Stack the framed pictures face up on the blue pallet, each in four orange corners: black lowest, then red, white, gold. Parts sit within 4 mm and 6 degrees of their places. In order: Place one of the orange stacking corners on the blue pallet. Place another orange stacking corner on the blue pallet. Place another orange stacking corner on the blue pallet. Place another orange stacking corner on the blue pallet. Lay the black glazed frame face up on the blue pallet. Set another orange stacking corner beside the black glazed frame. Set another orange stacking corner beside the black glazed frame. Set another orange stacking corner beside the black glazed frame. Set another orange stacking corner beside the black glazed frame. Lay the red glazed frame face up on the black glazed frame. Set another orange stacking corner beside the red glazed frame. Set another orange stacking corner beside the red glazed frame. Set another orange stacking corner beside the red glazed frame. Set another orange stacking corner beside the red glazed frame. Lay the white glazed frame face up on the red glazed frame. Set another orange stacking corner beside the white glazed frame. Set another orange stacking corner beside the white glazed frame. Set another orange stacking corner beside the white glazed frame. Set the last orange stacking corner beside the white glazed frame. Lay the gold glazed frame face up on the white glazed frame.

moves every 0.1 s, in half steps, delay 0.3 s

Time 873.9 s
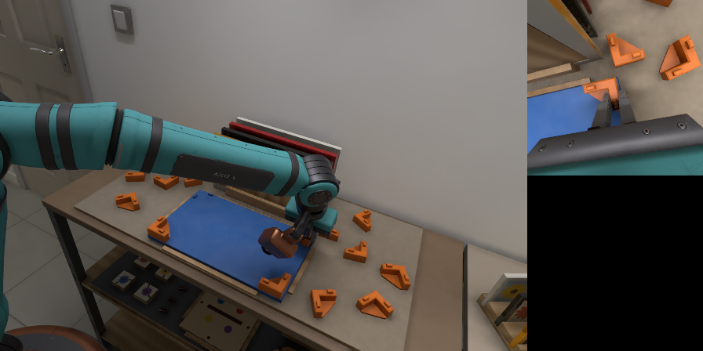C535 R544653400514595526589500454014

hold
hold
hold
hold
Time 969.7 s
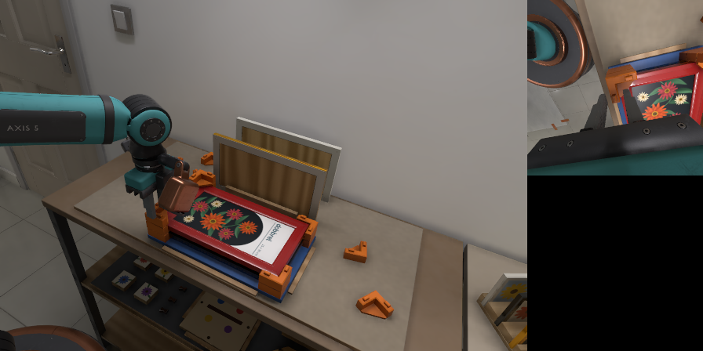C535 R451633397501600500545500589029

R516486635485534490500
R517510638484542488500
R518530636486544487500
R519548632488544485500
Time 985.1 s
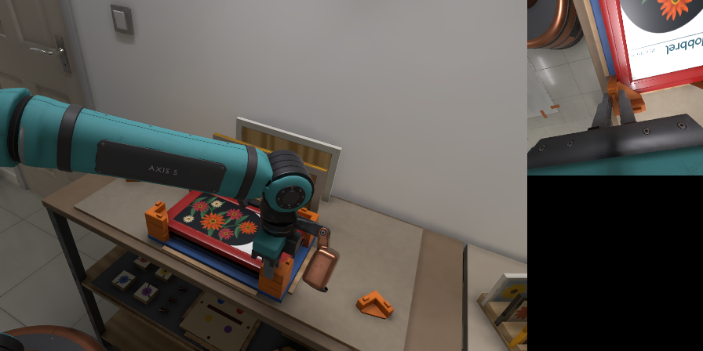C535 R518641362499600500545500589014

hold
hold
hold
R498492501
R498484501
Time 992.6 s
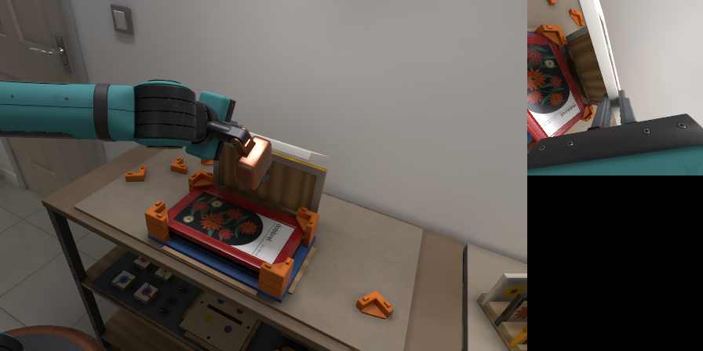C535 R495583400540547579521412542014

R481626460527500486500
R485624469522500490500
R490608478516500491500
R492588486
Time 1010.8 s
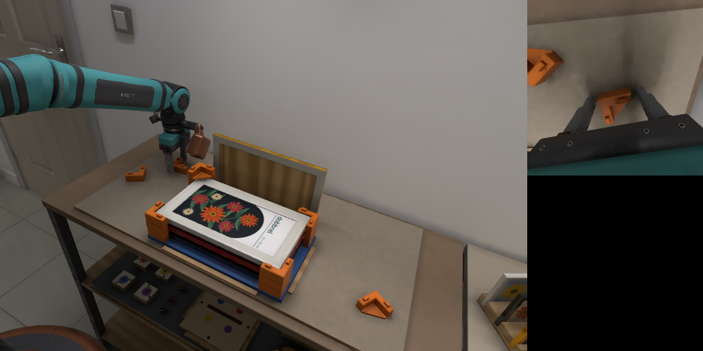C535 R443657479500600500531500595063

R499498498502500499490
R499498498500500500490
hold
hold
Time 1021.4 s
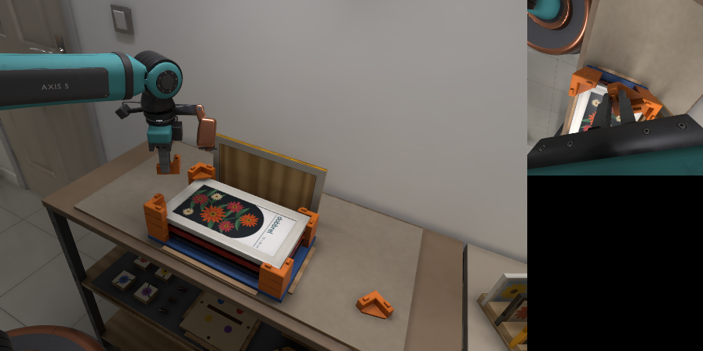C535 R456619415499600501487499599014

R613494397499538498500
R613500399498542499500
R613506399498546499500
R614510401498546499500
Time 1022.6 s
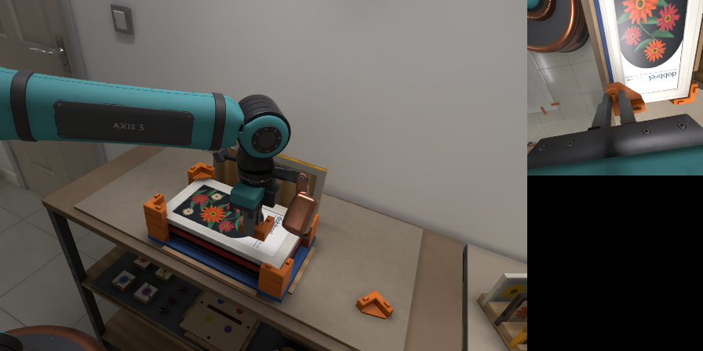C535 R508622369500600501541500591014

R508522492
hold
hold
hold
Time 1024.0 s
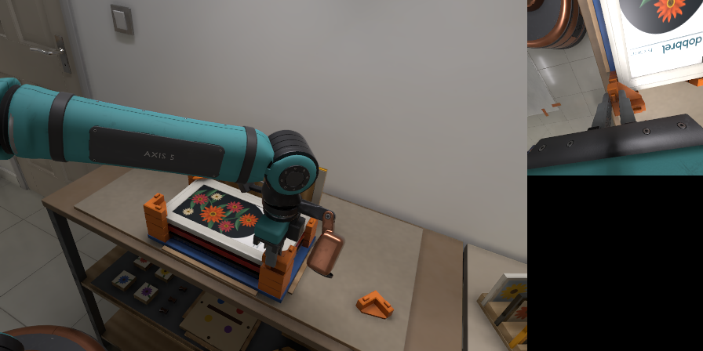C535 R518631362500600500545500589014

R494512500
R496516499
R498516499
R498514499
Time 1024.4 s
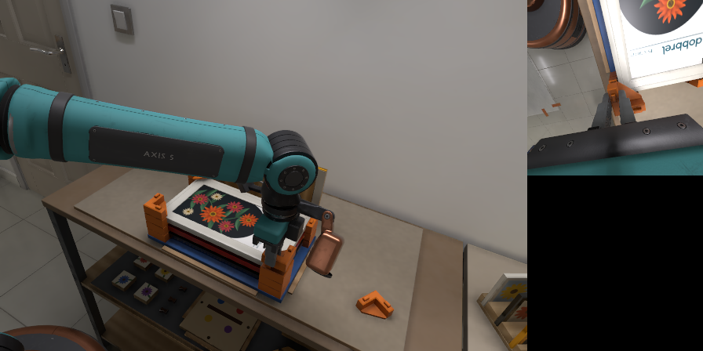C535 R518631362500600500545500589014

hold
hold
hold
R498500499500500500515
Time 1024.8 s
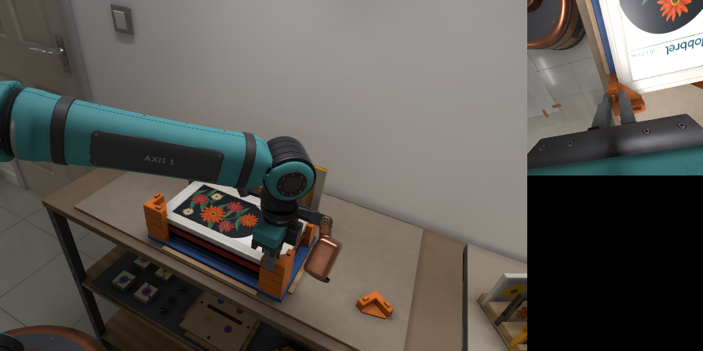C535 R518634362499600500546500589014

hold
hold
hold
R498494501
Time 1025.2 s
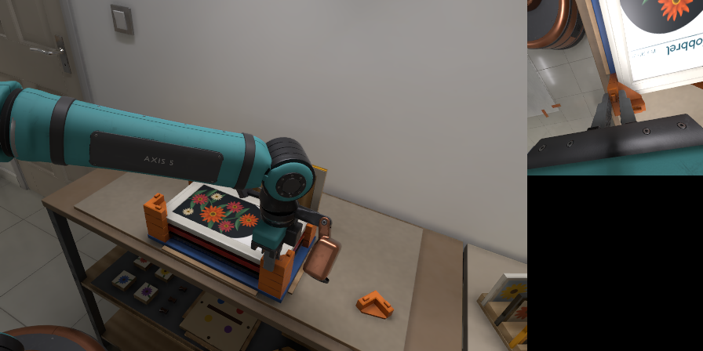C535 R518635362500600500546500589029

R498488501
R498478499
R501458498500498500500
R507438496500494500500
R525424491500484500500
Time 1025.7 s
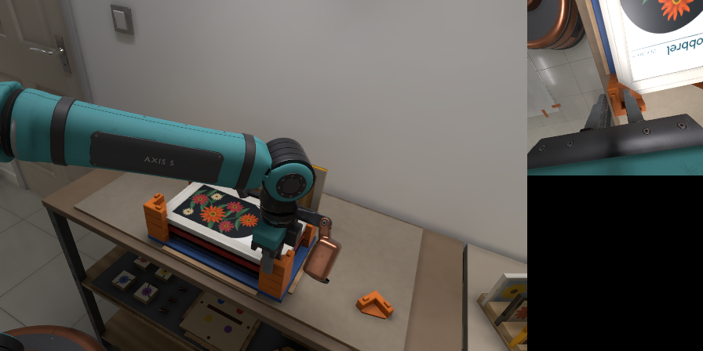C535 R518635362500600500546500589029

R546420485500474500500
R573432480500464500500
R595448476500456500540
R610474476500450500540
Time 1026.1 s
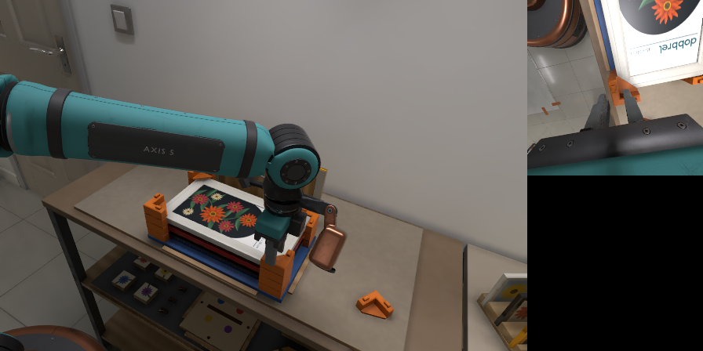C535 R520625361500600500541500591029

R618496478502448499540
R621518482502448499521
R620532484502448499500
R617546489499448498500
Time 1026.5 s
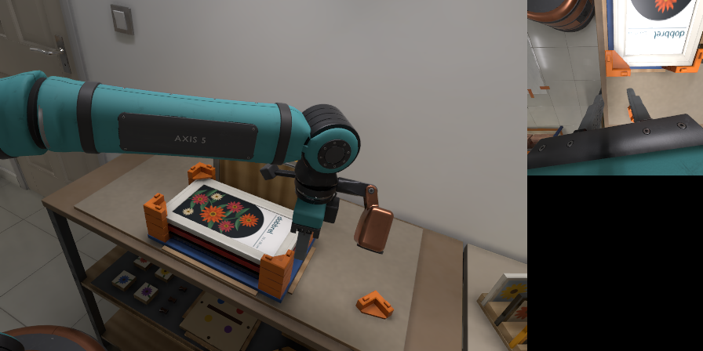C535 R535617358499600500518500598063

R612556492499450498500
R607568496499450498500
R601576499499450498500
R590584504499454498500
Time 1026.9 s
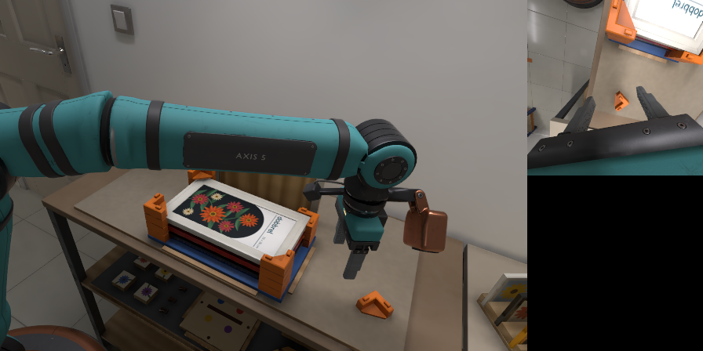C535 R555623355499600500488500599073

R579588508499458498500
R558582509500468500500
R541570507500478500500
R522548504502488499500
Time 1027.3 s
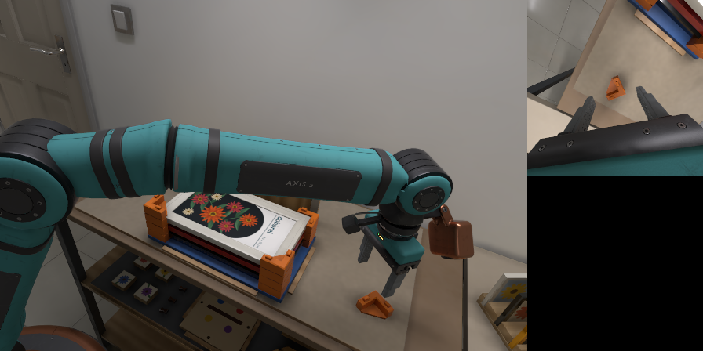C535 R570634355500600500464500593073

R511530501
hold
R498504501
hold
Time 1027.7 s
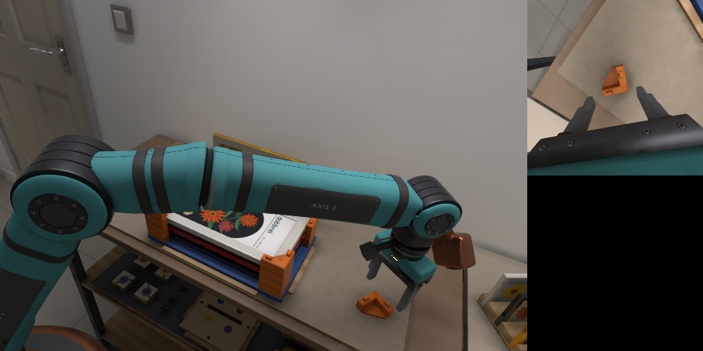C535 R579647357499600500450500587073

hold
hold
hold
R498506499
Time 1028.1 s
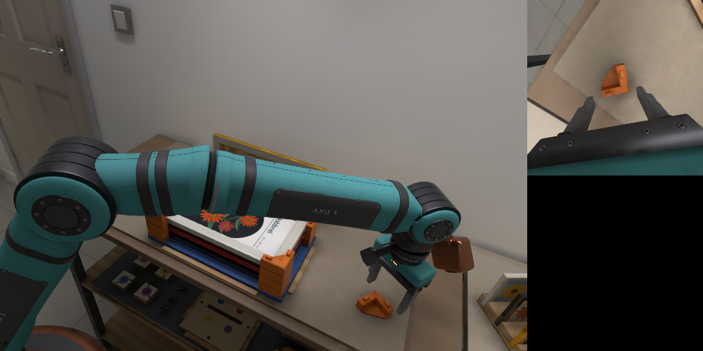C535 R579649357500600500450500586073

R498516499
R498534501
R498544501
R498540501
R498530499
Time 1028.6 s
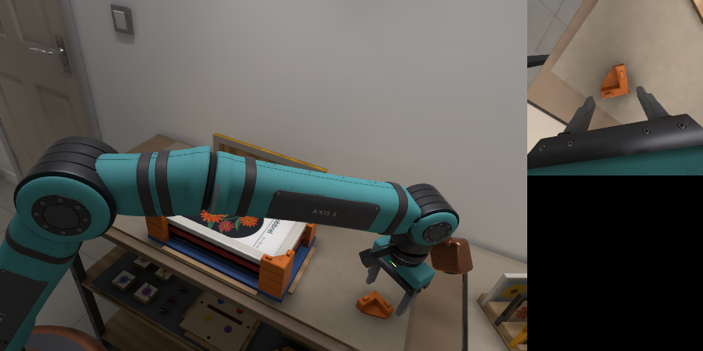C535 R579651357500600500450500586073

R498514499
hold
hold
R498496501499498498460
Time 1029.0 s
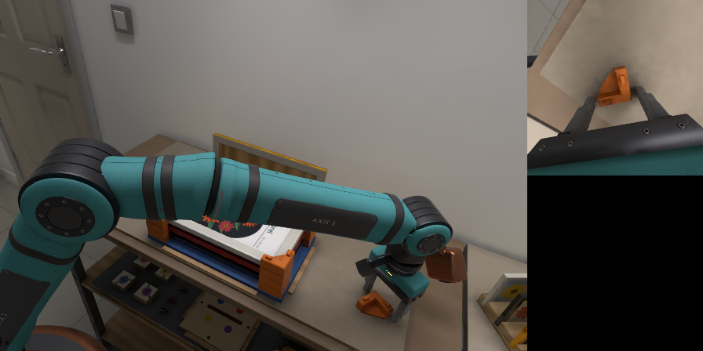C535 R579657357500600500450499586073

R498496499499498498460
R498496499500500500460
R498498499500500500490
R498498499500500500490
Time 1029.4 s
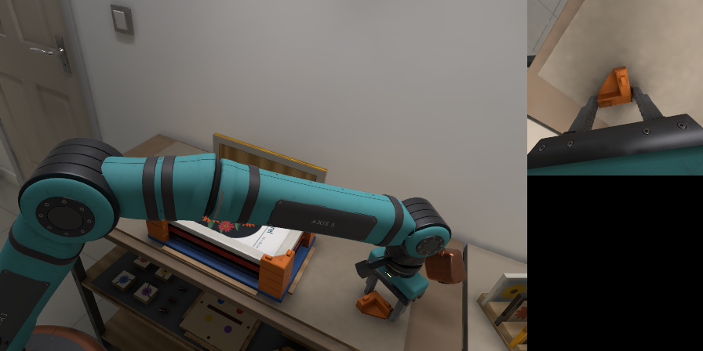C535 R579658357500600500449500586053

R498496501500500500490
hold
hold
hold
hold
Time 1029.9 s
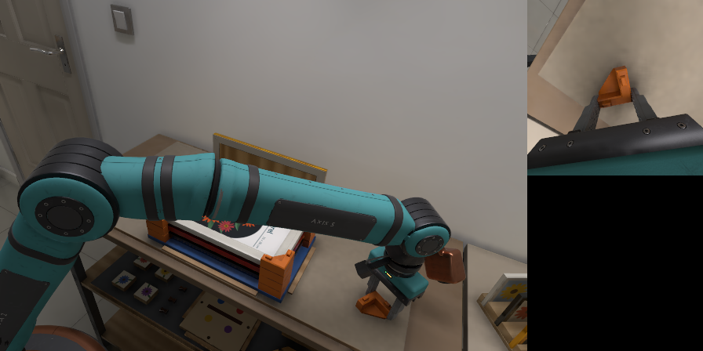C535 R579657357500600500449500586053

hold
R496486499
R494472502500504500500
R486446510500512500500
R477426523500522500500
R465414539500534500500
R454414552500544500500
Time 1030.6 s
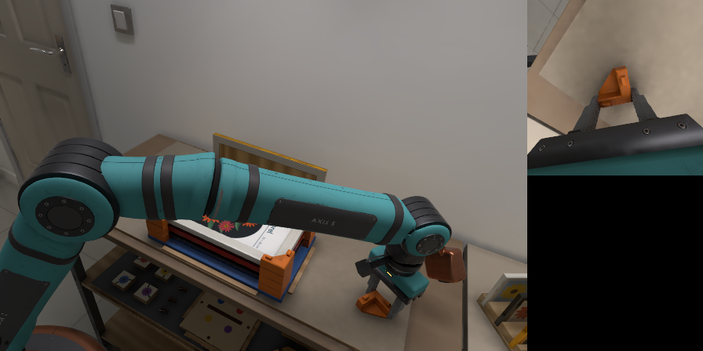C535 R579655358500600500450500587053

R445420563500548500500
R440428568500550500500
R435436574500550500500
R432444579500552500500
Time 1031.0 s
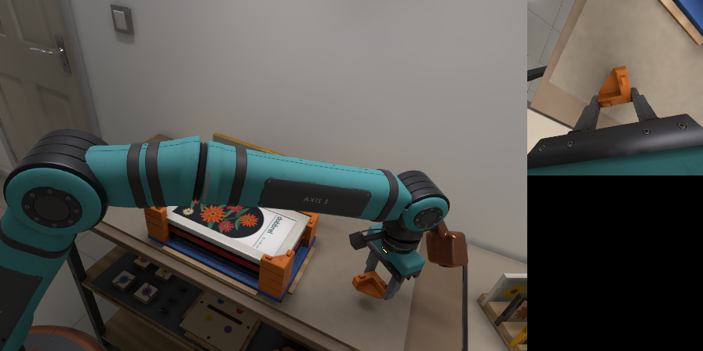C535 R575644362500600500465500593053

R431450581500552500500
R430456585500552500500
R430462585500552500500
R429470588500550500500
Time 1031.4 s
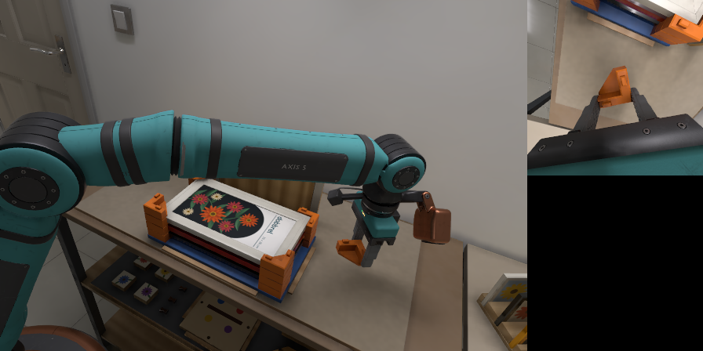C535 R564633376500600500496500600053

R432482585500548500500
R437492579502546499500
R450510561502536499500
R465522540502524501500
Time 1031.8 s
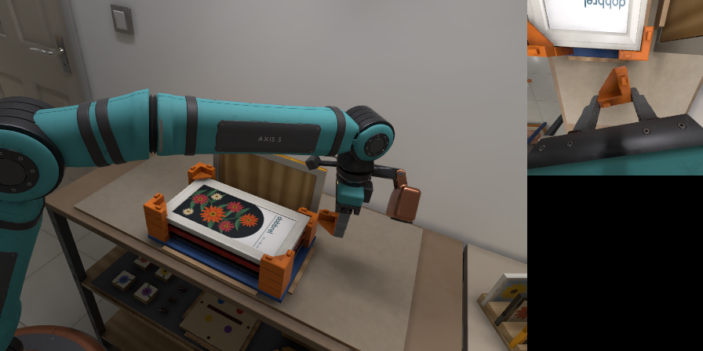C535 R554628388500600500522500598053

R481526520501512502500
R492522508
R497512503500502500500
hold
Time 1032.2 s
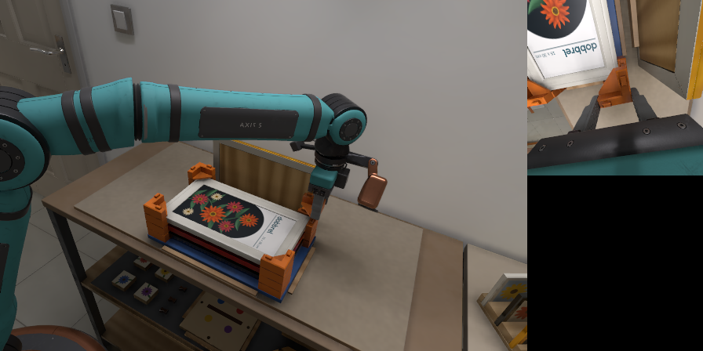C535 R545628399501600500543500590053

hold
hold
R498500499
R498506499
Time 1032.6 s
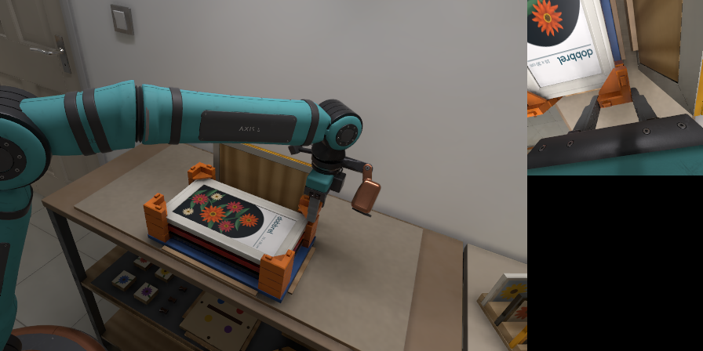C535 R545632401500600500545500589053

R498512499
R498518499
R498516499
R498512499
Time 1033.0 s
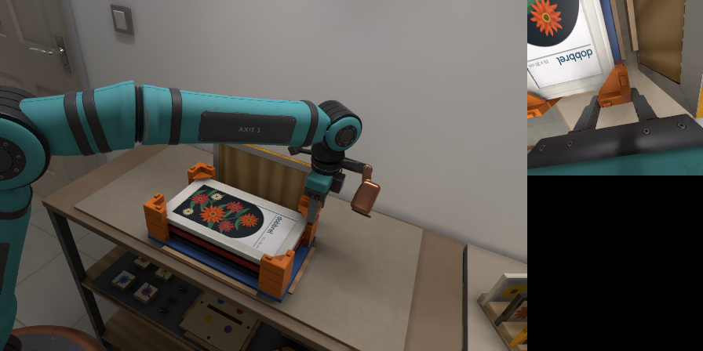C535 R545633401500600500545500589053

hold
hold
hold
R498500499500500500515
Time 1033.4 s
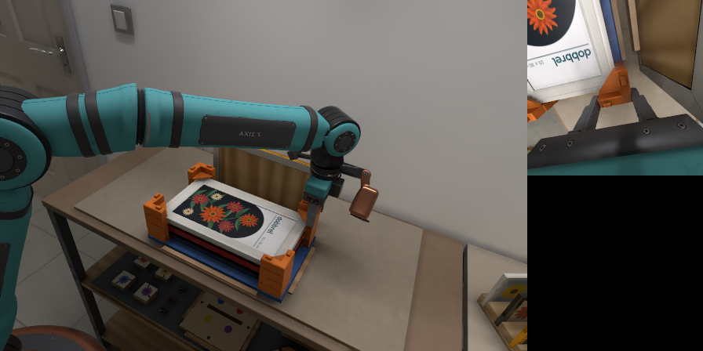C535 R545636401500600500545500589053

hold
hold
hold
R496492499
R498484501
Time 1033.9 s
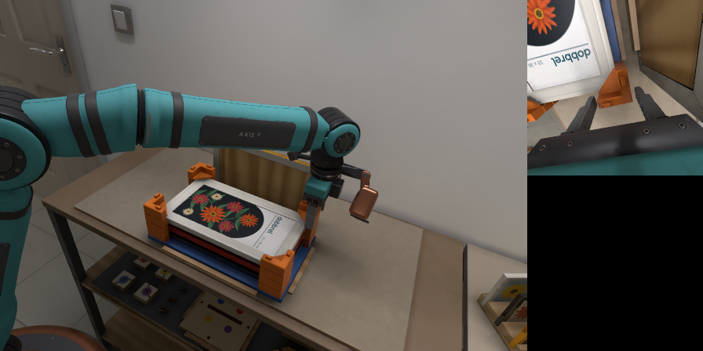C535 R545636401500600500545500589068

R496468501
R492448502
R485426506
R473404516
R460392529500500500465
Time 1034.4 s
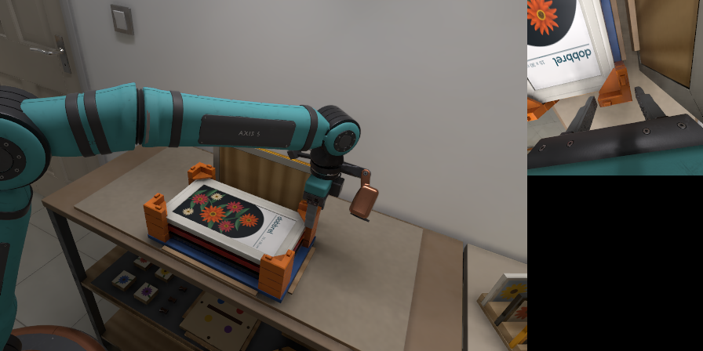C535 R544634401500600500545500589068

R444388544
R431396560
R421410575
R416428589
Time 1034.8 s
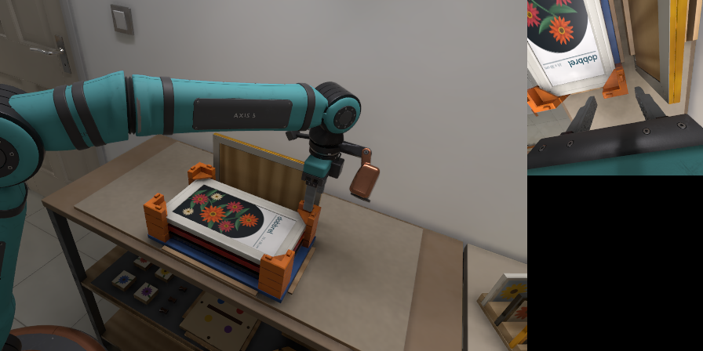C535 R541621403500600500545500589068

R414446602
R417468606
R424492603
R439510589
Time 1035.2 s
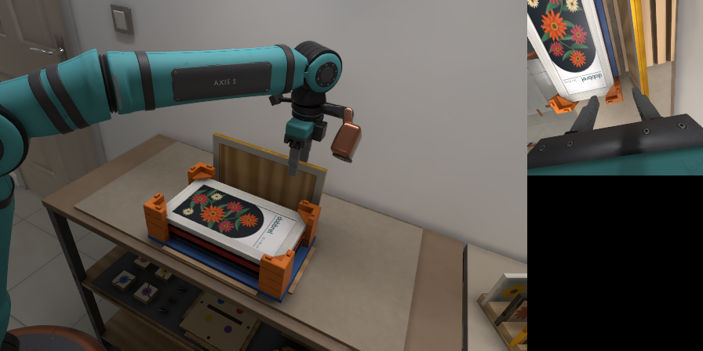C535 R530606414500600500545500589048

R455520570
R471522545
R483518523
R492512508
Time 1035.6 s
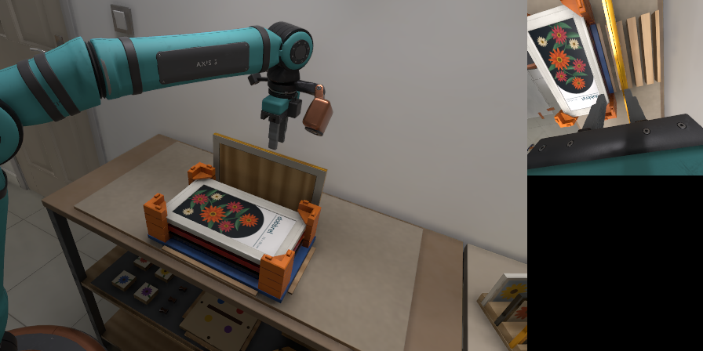C535 R517604432500600500545500589033

hold
hold
hold
hold
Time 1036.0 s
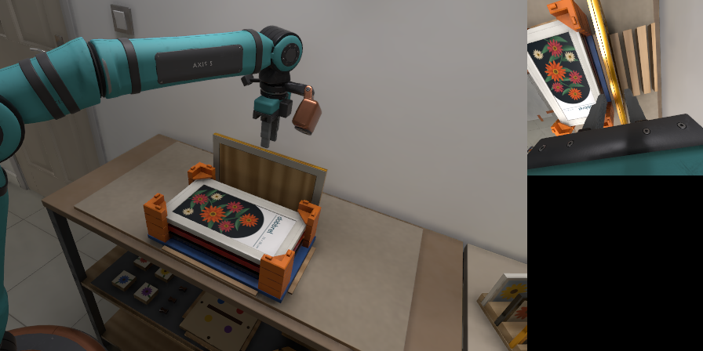C535 R514607437500600500545500589033

R496508499
R496520501
R496540501
R496550501
R498546501
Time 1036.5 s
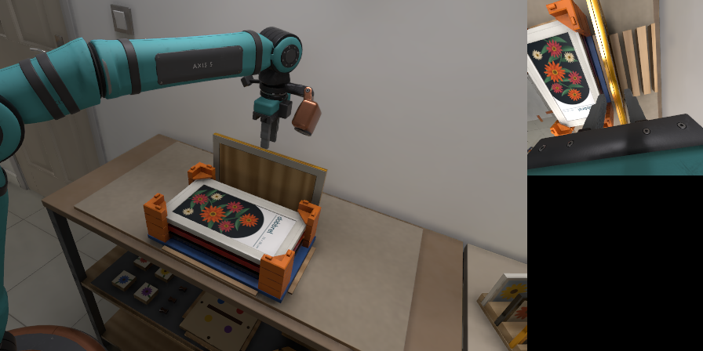C535 R514607437500600500545500589033

R498532499
R498516499
hold
hold
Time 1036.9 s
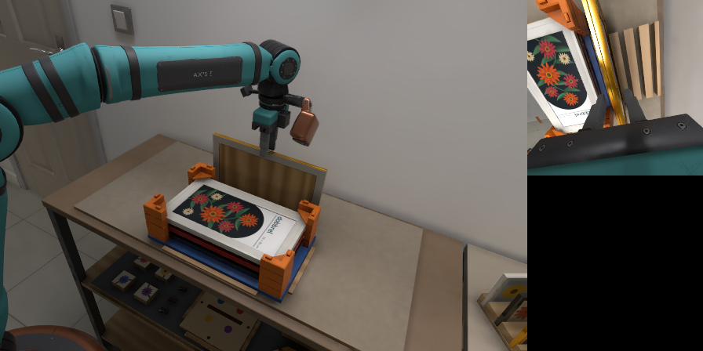C535 R514616437500600500545500589033

R498498499500500500467
hold
hold
hold
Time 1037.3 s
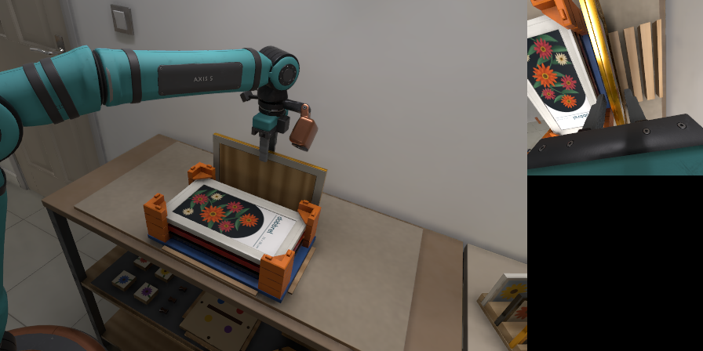C535 R514617437500600500545500589032

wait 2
R498488499
R498478499
R495458497501500498500
R494440491505500496500
R489424482512500492500
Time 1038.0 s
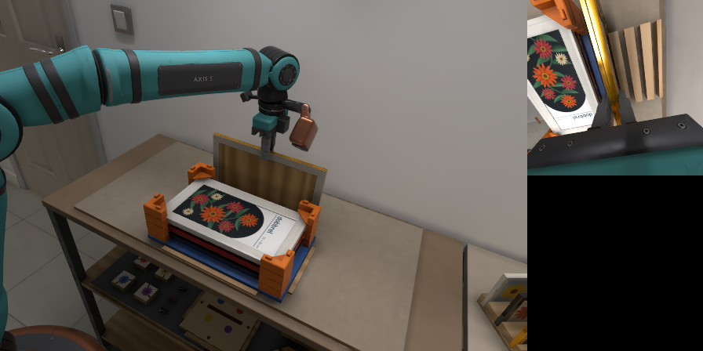C535 R514617437500600500545500589014

R484418471522500488500
R479424460531500483500
R474436449540500479500
R472452441544500478500
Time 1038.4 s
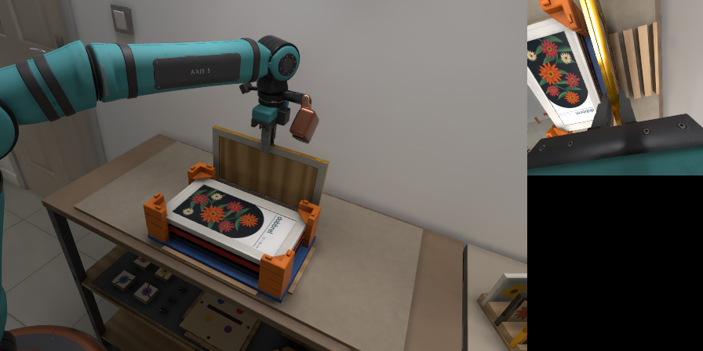C535 R514610436501600503545497589014

R469462438546500477500
R466472437546502477500
R466480435545502475500
R465488431545502475500
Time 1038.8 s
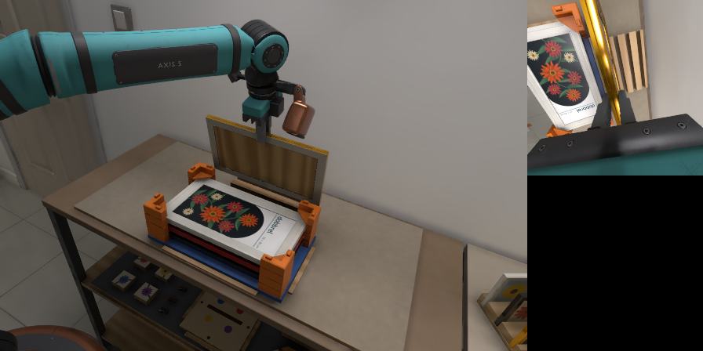C535 R510600429511597523543475587014

R462494428545500475500
R461502424545500475500
R458510422545500475500
R458520420546502477500
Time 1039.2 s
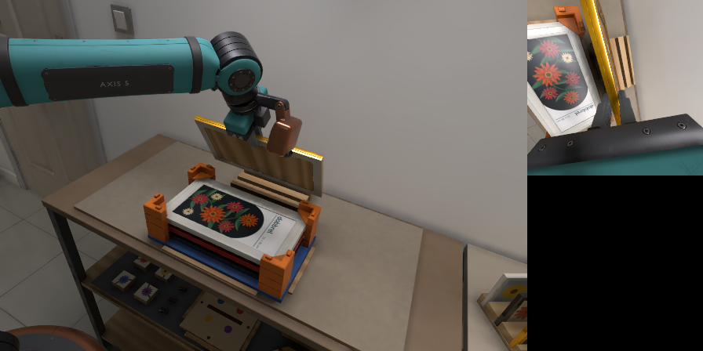C535 R505596418524583549538445574014

R456530421546502477500
R458540422546502477500
R457548425546500477500
R460554428546500477500
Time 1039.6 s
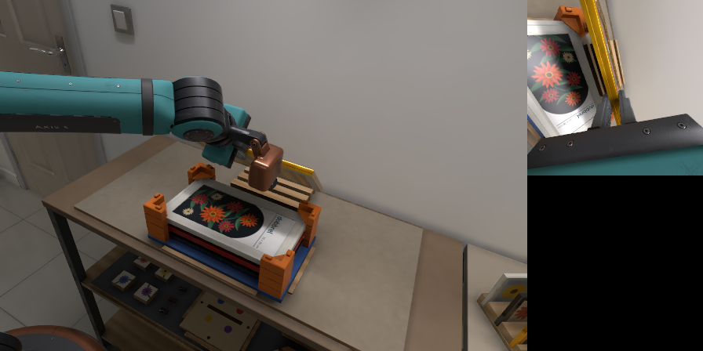C535 R498598405534564569529423557014

R463558431543502476500
R467558441542502478500
R472556450536502480500
R480550464529500486500
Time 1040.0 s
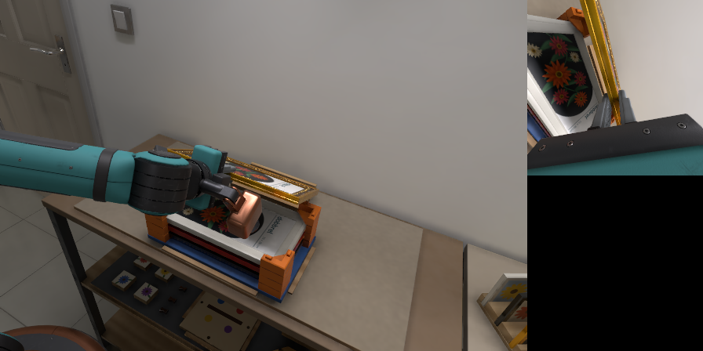C535 R492607393540539583518408535014

R487542475520500490500
R492528486
R494518493505500496500
hold
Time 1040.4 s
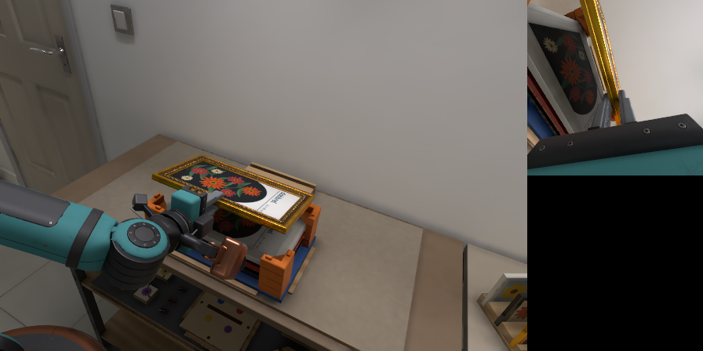C535 R488616386544518588508402516014

hold
hold
hold
R500500500504500499500
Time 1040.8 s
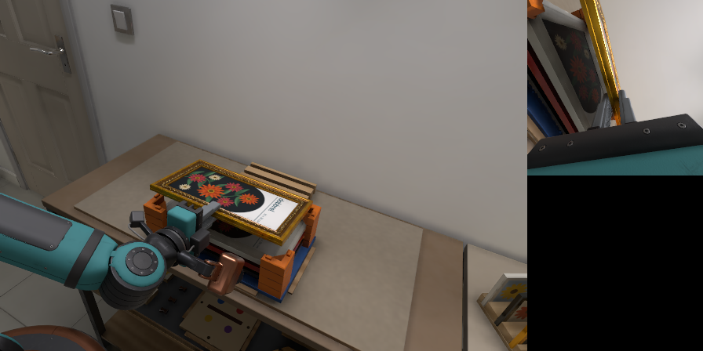C535 R487620385544515588507401514014

R500506500506500498500
R500516500
R500522500
R500528500503500497500
R500528500505500496500
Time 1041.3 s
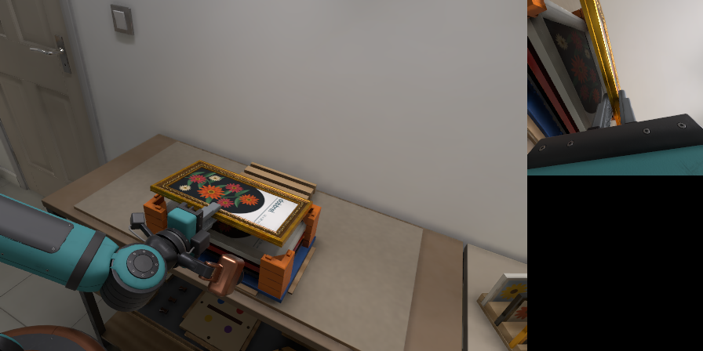C535 R487621385544514589507401512014

R498528501
R499524502507500496500
R499520502
R501514502
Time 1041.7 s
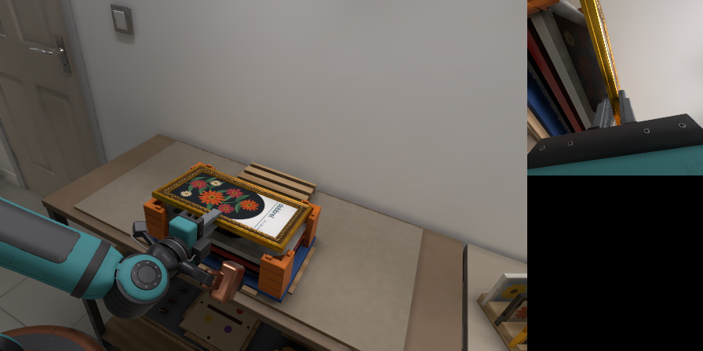C535 R487626385545512589505401511014

R498506501504500499500
R498500499
hold
hold
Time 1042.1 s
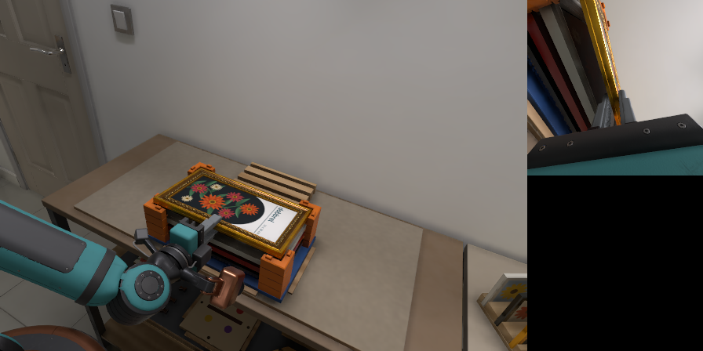C535 R488630385545510589505401509014

hold
R498496499500500500513
hold
hold
hold
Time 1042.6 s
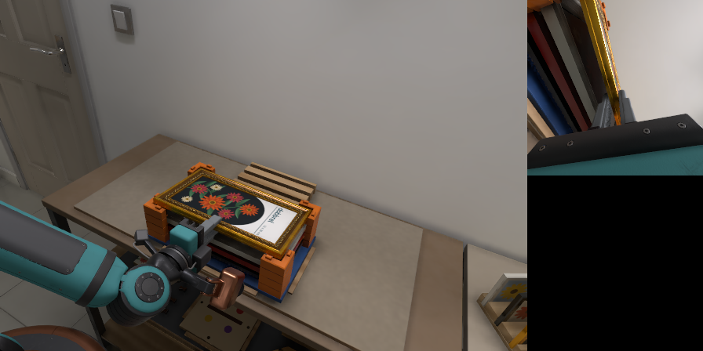C535 R488630385545510589505400509023

R500498500498500501500
R500498500494500502500
R501498502487500506500
R499500502478500512500
R499500502469500517504
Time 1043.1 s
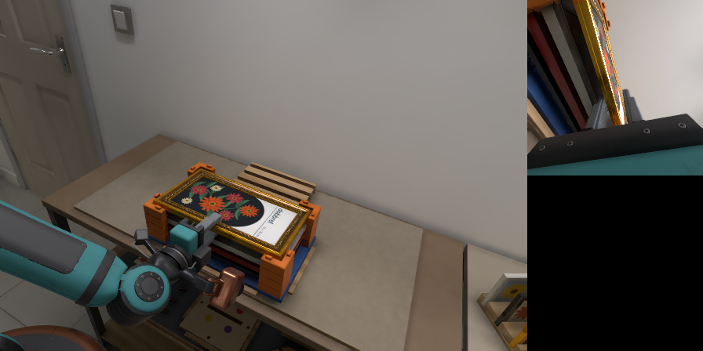C535 R488630385545510589505401509027

R499502502462500521500
R501502502456500522505
R501502502454500523500
R501502502454500523504
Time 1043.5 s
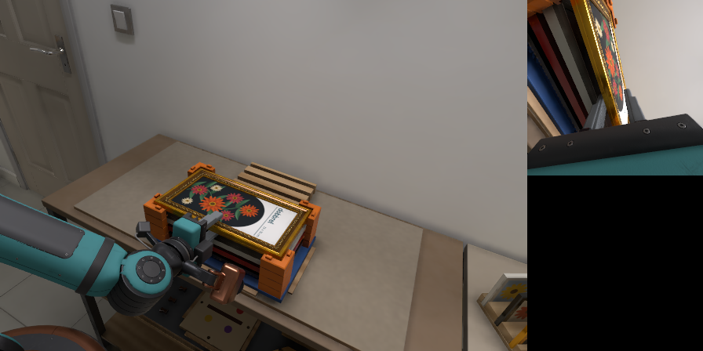C535 R488630386543527586513404524032

R502502499456500520500
R498502494458500520500
R496502486463502516500
R490498480467502515500
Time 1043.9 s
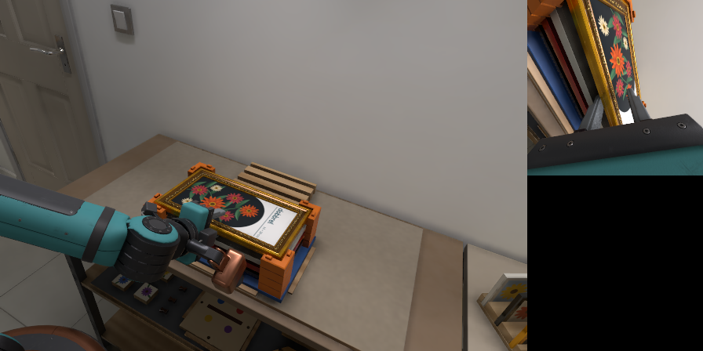C535 R488631387538553576524415547041

R486490473471500514500
R484472473473500514500
R485450475475500513500
R488424480478500512500
